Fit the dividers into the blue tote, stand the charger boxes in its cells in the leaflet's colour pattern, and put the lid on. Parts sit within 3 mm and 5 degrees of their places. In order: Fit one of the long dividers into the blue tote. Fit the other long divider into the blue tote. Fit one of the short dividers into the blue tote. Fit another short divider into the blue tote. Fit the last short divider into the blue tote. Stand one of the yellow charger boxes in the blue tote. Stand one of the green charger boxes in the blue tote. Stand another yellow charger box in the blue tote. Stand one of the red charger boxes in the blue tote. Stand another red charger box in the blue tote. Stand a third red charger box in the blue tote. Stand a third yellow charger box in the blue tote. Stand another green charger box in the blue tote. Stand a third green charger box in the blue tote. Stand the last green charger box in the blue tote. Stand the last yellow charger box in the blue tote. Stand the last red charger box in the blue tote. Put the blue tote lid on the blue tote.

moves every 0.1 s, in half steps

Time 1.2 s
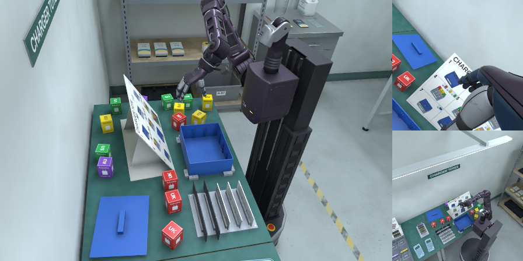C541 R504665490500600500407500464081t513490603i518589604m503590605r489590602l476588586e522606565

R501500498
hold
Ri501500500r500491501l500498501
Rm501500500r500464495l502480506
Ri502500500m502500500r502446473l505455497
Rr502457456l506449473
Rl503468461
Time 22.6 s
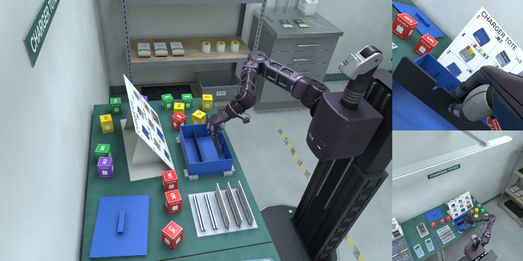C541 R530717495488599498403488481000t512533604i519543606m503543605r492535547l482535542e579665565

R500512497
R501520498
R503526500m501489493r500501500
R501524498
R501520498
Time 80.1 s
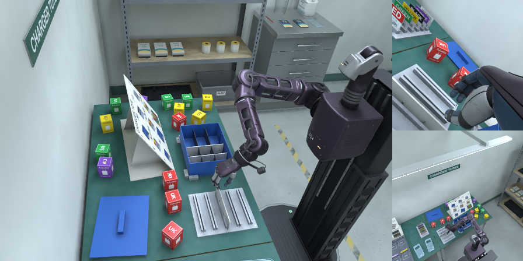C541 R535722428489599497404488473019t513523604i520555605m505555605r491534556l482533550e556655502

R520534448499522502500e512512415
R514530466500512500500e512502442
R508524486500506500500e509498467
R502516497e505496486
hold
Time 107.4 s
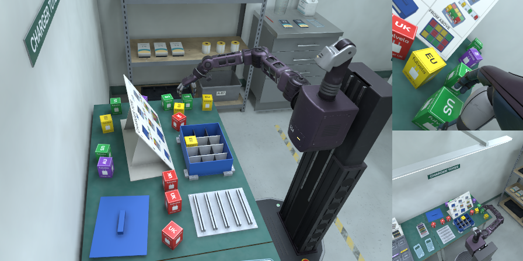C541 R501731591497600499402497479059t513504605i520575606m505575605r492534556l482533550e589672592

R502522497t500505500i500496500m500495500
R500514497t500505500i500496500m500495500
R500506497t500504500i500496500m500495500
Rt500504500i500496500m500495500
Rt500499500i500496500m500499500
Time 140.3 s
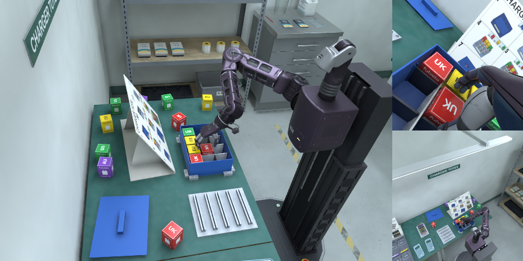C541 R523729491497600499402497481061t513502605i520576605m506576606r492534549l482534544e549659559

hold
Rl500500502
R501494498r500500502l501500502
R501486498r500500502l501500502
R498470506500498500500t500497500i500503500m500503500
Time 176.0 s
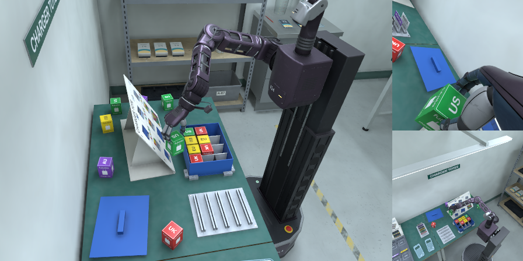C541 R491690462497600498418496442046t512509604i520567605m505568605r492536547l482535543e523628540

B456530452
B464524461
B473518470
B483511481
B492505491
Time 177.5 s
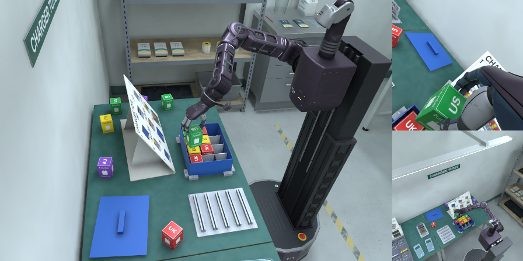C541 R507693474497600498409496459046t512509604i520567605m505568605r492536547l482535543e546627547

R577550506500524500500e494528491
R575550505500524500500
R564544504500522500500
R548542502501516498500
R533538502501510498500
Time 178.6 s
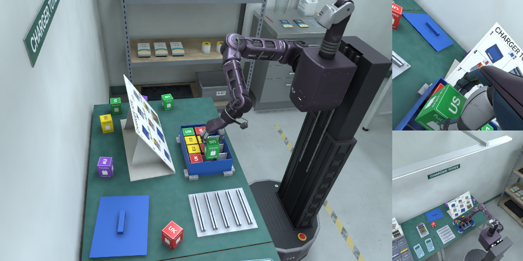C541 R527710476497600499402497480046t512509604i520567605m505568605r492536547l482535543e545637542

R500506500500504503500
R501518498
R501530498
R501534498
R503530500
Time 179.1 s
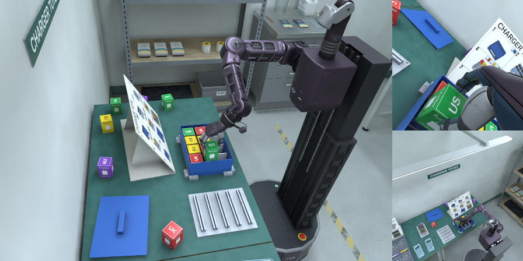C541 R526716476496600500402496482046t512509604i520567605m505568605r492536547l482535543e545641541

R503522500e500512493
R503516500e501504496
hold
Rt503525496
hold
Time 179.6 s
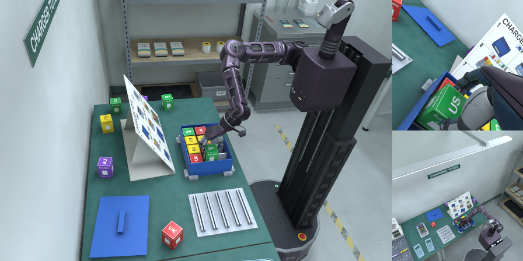C541 R526719476496600500402496481046t512509604i520567605m505567605r492536547l482535543e545643540

hold
R503510500
R502520501
R502526501t501526495m500488497
R501526498
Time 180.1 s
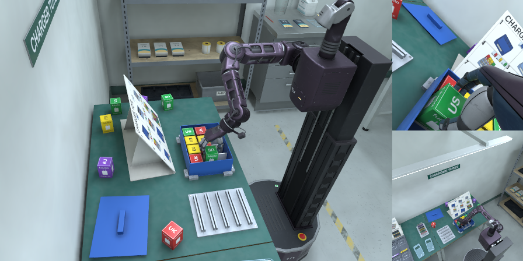C541 R526723477495600500402496482046t513509605i520567605m505567605r492536547l482535543e545645540

R504526498
R503524500t501520497i499490499m500491498
R503520500t500507500i500497500m500497500
R501514498t500499500i500501500m500501500
R501510498t500497500i500503500m500503500
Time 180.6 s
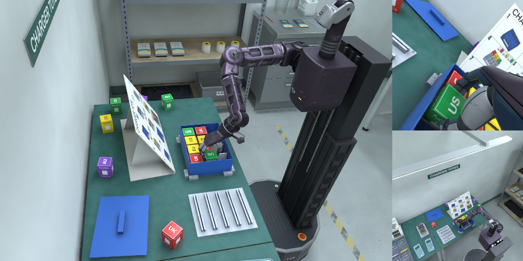C541 R526728476496600500402496481048t513507605i520568605m506568606r492536547l482535543e545650539

Rt500496500i500505500m500505500
Rt500494500i500508500m500508500r500500503l500500502
Rt500496500i500505500m499506500r500499503l500499503
R503500500t500499500m499503500r500498506l500498505
Rr500500504l500499503
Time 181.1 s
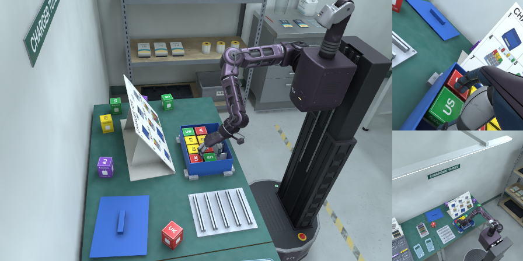C541 R526729476495600500402496481062t513502605i520576605m505576606r492534550l482534546e545651539

Rr500500503l500500503
R501494498t500501500r500500502
R501484498
R500468503500498500500t500498500i500503500m500503500r500500502l501500501
R500448510500494500500r500500501e497452518
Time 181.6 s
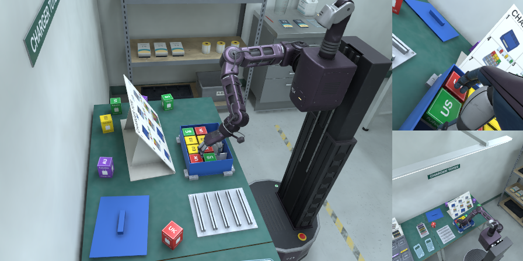C541 R526727476496600500402496481062t513502605i520576605m505577606r492534554l482534549e545649539

R498428523500486500500
R498414540500476500500t500499500l500499501e492438576
R495412555500468500500e494450604
R492418566501462498500
R491430567501460498500
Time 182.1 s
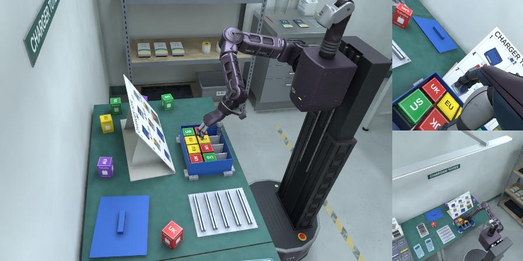C541 R525707487496600499408496461066t513500605i520578605m505579606r492534555l482533550e544635558

R492434566500460500500
R492440566500460500500
R491444567501460498500
R491444567501460498500e543452585
R492442566501460498500e546458577
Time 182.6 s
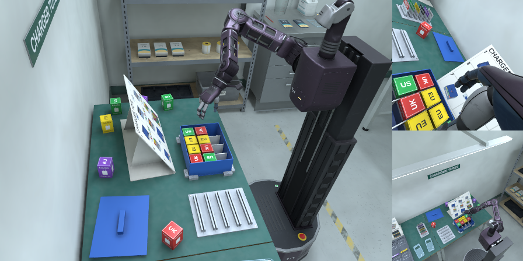C541 R522692504497600498427496432066t513500605i520578605m505579606r492534555l482532550e551624583

R492442563500460500500e543482577
R491444565500460500500e540502578
R490448562500462500500e534512566
R493452554501466498500e528518554
R496460544503470500500
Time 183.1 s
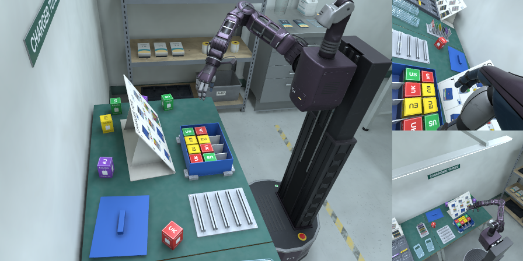C541 R520679520498600496452496412066t513500605i520578605m505579606r492534555l482532550e561623600

R497468535503476500500
R497478525502484501500
R498484516500490500500
R501492508500494500500
hold
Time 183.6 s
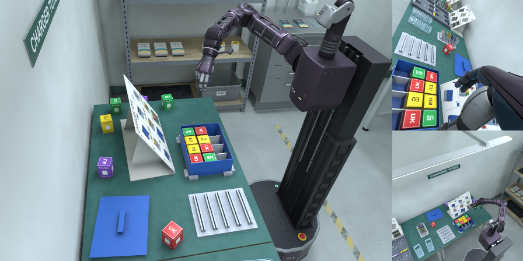C541 R519673526498600496465496406066t513500605i520578605m505579606r492534555l482532550e563626605

hold
hold
B502499500
B509498500
B518496500
B529493500
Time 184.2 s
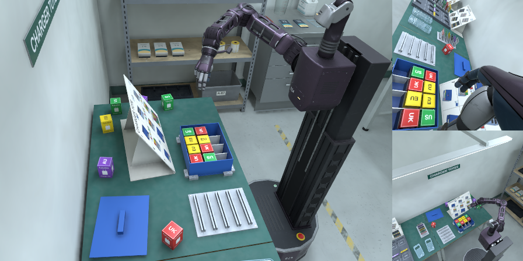C541 R517673527498600496465496406066t513500605i520578605m505579606r492534555l482532550e560626605

B537490501
B546488501
B553486501
B560484500
B565483501
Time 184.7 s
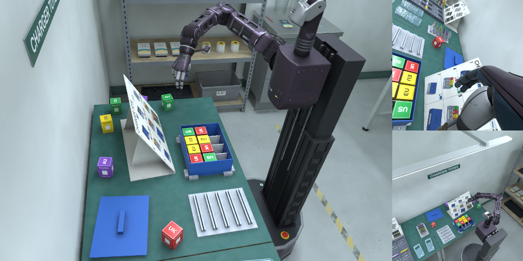C541 R495673528498600496465496406066t513500605i520578605m505579606r492534555l482532550e535626607

B568483501
B570482501
B570482501
B569482501
B566483501
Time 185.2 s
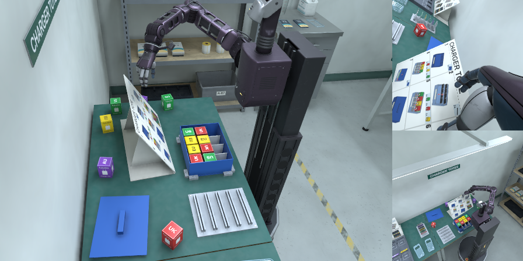C541 R455674530499600497466496406066t513500605i520578605m505579606r492534555l482532550e498626608

B562484500
B556486500
B550488501
B541490501
B532492501
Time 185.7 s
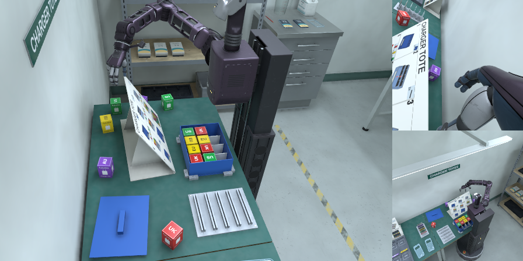C541 R426674531499600497466496406066t513500605i520578605m505579606r492534555l482532550e470626610

B523493500
B513496500
hold
hold
hold
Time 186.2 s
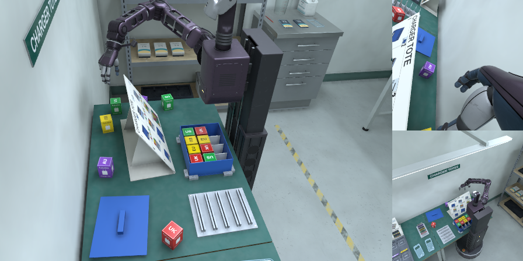C541 R420673531498600496466496406066t513500605i520578605m505579606r492534555l482532550e463626610

hold
hold
hold
hold
hold
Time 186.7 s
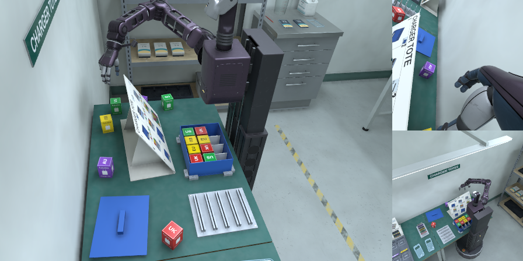C541 R420673531499600496466496406066t513500605i520578605m505579606r492534555l482532550e463626610

R501500506500496500500
R497500518500492500500
R492502536500486500500
R487504552500480500500
R482508570500472500500
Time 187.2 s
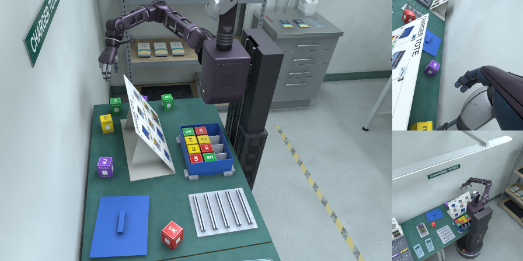C541 R418674540499600496477496403066t513500605i520578605m505579606r492534555l482532550e465630613

R478512583500466500500
R476524591502464501500e508526516
R475538593502464501500
R476556586503466500500
R481572575503470500500
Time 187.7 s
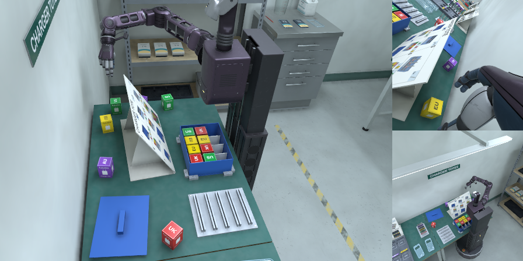C541 R412682560500600496504496400066t513500605i520578605m505579606r492534555l482532550e466638617

R485588556502476501500
R490598542502482501500
R494604525502488501500e485542490
R498602513e488538489
R500592503502498501500e489532487
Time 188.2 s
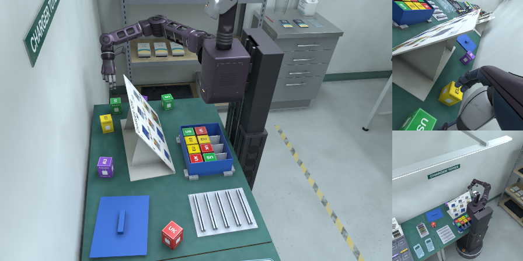C541 R409706570501600496518496402066t513500605i520578605m505579606r492534555l482532550e463648615

R502582501
R501564498
R502550497
R501534498
R503520500
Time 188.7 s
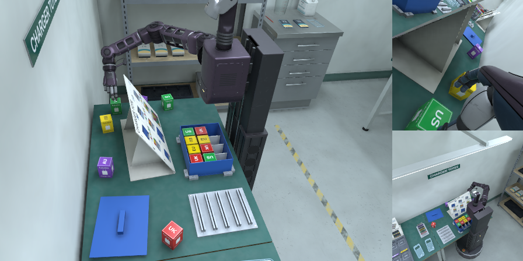C541 R409722571501600497518497402066t513500605i520578605m505579606r492534555l482532550e461655612

R501508498
R502502497
hold
hold
hold
R500502503
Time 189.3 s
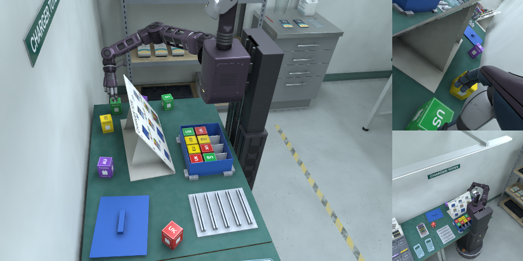C541 R409723571500600497518497402066t513500605i520578605m505579606r492534555l482532550e461656612

R499508504500498500500
R499518509500496500500
R497526510500494500500
R497530510
R500530507500496500500t500504500i500495500m500495500
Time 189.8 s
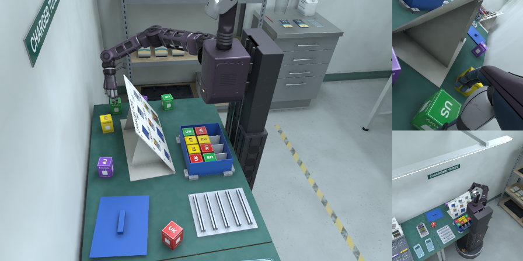C541 R408729573501600497521497402066t513500605i520578605m505579606r492534555l482532550e459660610

R503526502
R503522500t500504500
R501516498t500504500i500495500m500495500
R501508498t500504500m500495500
R501502498t500504500i500495500m500495500
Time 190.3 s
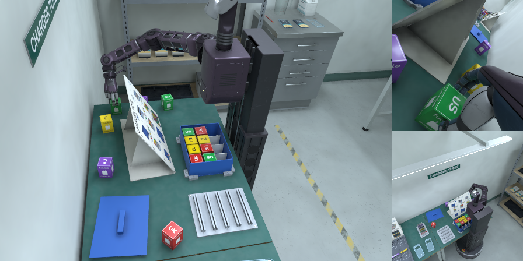C541 R408733573501600497522497403052t513507605i520571605m505571606r492534555l482532550e459663608

Rt500504500i500495500m500495500
Rt499500500i499500500m500498500
Rt500508500i499497500m500496499l500500499
Rt501518498i499493499m500492498r500500498l501500498
Rt502526496i499488499m500489497
Rt501524496m500489497r500500498l501500498
Rt501525495i499486498m500486497r500500498l501500498
Rr500500498
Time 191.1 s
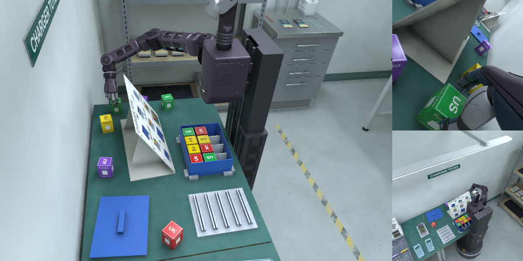C541 R408734574501600497522497403046t513510605i519568605m505568605r492534553l483533547e459663608

R502494497r500500498l500500498
R502484497r500500498l500500498
R503464500e502474511
R503440500i500487498r500500498l500501498
R501416498
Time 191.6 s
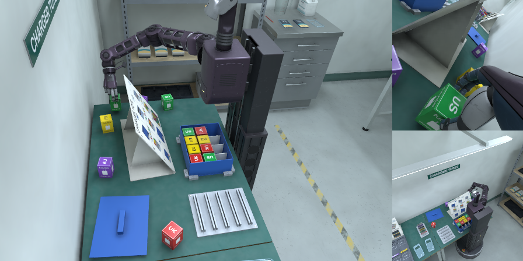C541 R408725574501600497522497403046t513509605i520568605m505568605r492534549l482533544e459658610

R502398497
R502386497m499487497r500501498l500501499
R503382500
R504378498
R505380493e508446506
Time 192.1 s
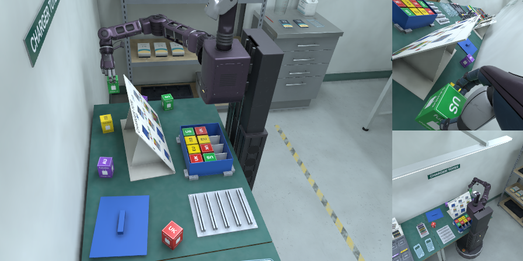C541 R408697573500600497522497402046t512509605i520567605m505568605r492535547l482534543e463647615

R509380484501502498500t503526495r499501499l500501500e510438503
R516384474501504498500e510432500
R521390464500508500500e513440502
R528398454500510500500e518446503
R534408443500510500500
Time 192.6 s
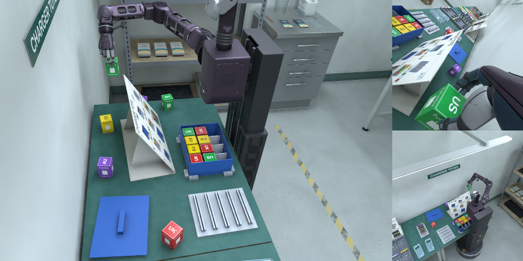C541 R413670565500600497516497401046t513509605i520567605m505568605r491536547l482535543e466632615

R538422434500512500500
R540436430498512499500
R541446429498512499500
R539458435498512499500e506472495
R532470444500510500500e505474493
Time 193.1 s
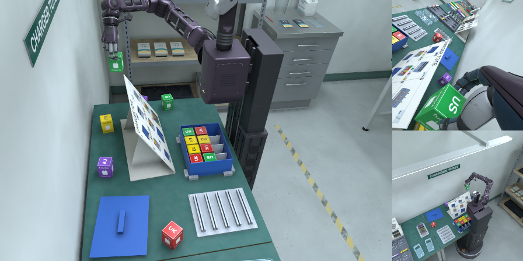C541 R422656549500600497506497400046t513509605i520567605m505567605r491536547l482535543e468624614

R525480459500508500500e503482495
R515488472
R509494484
hold
hold
hold
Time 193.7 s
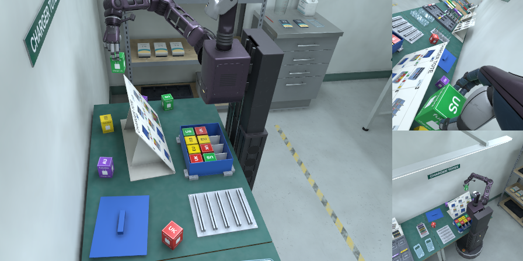C541 R424654544500600497503497400046t513509605i520567605m505567605r491536547l482535543e468621613

R502498497 B497499500
B488498500
B475496500
B462493500
R515494503499502502500 B451491500
